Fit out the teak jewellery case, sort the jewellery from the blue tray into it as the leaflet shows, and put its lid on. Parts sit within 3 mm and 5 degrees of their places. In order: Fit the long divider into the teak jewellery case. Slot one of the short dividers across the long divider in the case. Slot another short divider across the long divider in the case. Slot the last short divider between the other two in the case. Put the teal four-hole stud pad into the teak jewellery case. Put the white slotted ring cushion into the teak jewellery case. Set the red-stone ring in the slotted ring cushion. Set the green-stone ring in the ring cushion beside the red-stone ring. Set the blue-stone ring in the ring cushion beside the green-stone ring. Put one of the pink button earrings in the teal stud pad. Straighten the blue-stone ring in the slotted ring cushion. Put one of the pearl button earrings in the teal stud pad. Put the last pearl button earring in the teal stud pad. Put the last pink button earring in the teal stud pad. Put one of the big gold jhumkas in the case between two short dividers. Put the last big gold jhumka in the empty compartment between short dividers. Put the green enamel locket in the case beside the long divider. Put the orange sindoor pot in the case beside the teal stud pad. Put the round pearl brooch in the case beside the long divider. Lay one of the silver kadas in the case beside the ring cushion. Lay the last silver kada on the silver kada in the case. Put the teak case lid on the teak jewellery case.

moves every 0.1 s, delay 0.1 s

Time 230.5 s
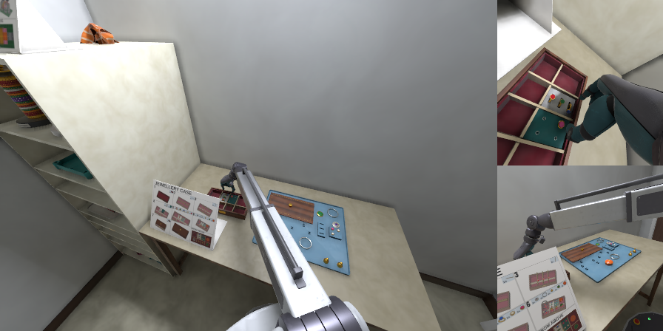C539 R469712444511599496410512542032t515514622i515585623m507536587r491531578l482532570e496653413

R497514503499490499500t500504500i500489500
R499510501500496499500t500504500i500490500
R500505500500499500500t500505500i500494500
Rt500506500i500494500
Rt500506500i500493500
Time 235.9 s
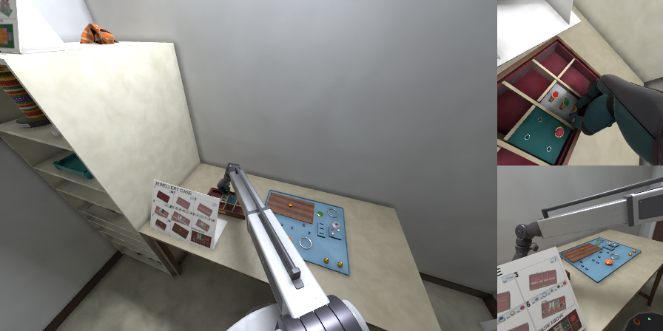C539 R464722446523597493407524529002t515532622i516563622m507537587r491531578l482532570e486660422

hold
Ri499500500
hold
hold
R501500500500500502500t500501499
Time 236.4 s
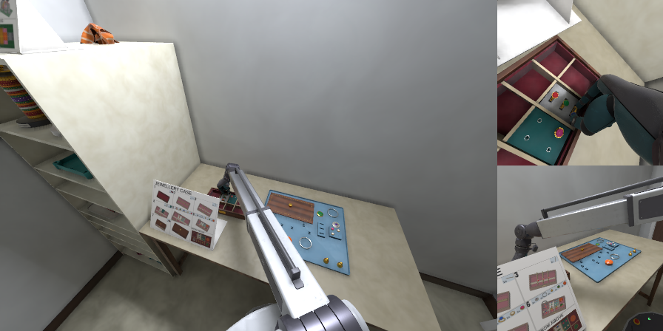C539 R464722447524597493407525529003t515532622i516562622m507537587r491531578l482532570e486660423

R500500500501500504500
R500499500501500505500
R500498501501500505500
R500498501501500505500t500502500
R500499500501500504500i500501500
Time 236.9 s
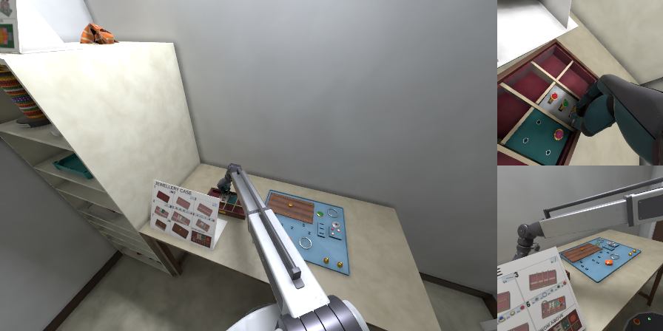C539 R463721447517598495406518529003t515532622i516563622m507537587r491531578l482532570e488661422

R500498500501500504500i500501500
R500498501502500505500i500501500
R499499501502500505500i500499500
R499499500501500505500
R500499501501500505500
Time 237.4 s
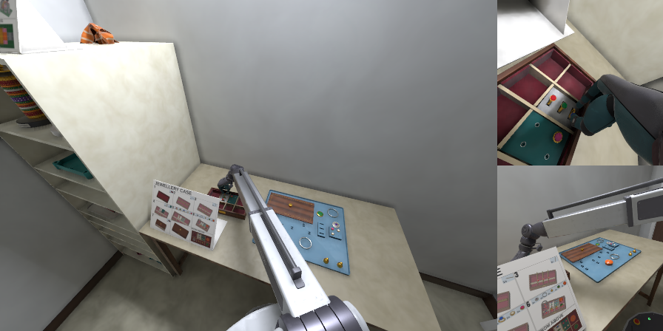C539 R463721447509600498405509529003t515532622i516563622m507537587r491531578l482532570e492661420

R500499501501500505500
R499499501501500504500
R499499500501500504500t501503499
hold
Rt501504499
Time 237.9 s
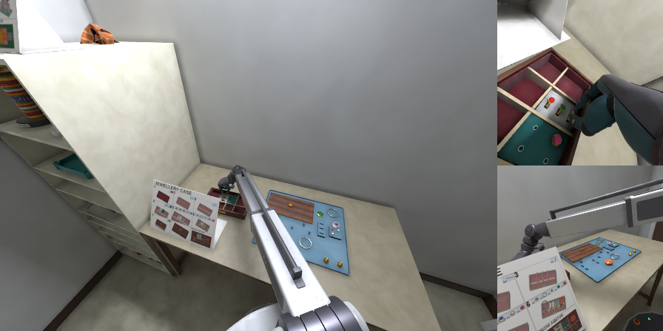C539 R462720447501600500404501529003t515531622i516562622m507537587r491531578l482532570e495662419

hold
Rt501504500
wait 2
R499501501
R498501501
R498500501t500504499
R498500501
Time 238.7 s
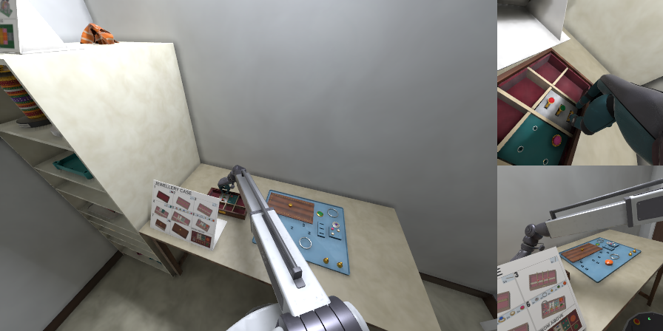C539 R462720447501600500404501529003t515532623i516562622m507537587r491531578l482532570e495663419

R498501501t501504498
R498501501t501505498
hold
hold
Rt501506498
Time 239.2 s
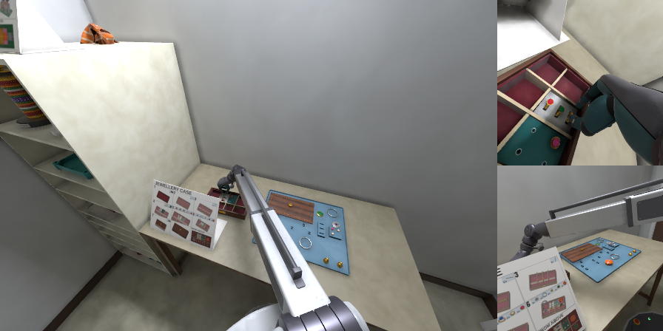C539 R461719447501600500404501529004t515531622i516562622m507537587r491531578l482532570e494662420

Rt501507498
hold
hold
Rt501507498
Rt501508498
